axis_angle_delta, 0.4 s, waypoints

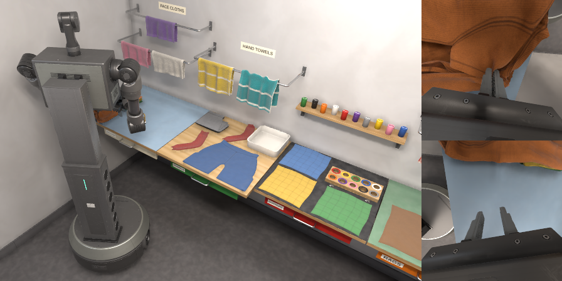R 421 -66 881, 36 3 -93, 90 -29 33, 34. L 540 147 817, 3 5 -100, -77 64 0, 3. Base. Camera -1497 -747 2112, 80 3 -60, 5 -100 3

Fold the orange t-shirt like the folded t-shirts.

right position: 0.0 0.0 0.0
left position: -1.0 0.7 -0.2; rotation: -0.32 0.48 -0.82 0.3; gripper: 2.8
base: 0.0 0.0 0.0
